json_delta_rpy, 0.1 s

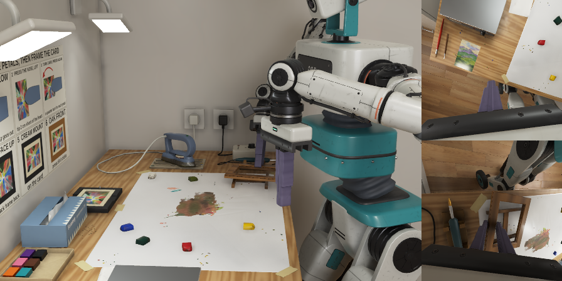R 123 -456 40, 22 35 -91, 48 77 42, 25. L 360 330 208, 0 0 -100, 12 -99 0, 0. Base. Camera 803 1374 617, -26 -94 -24, -96 27 -1

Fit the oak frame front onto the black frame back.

{"right": {"position": {"x": 12.2, "y": 2.4, "z": 12.1}, "rotation": {"roll": 0.0, "pitch": -0.1, "yaw": -1.3}, "grip": 0.00}}
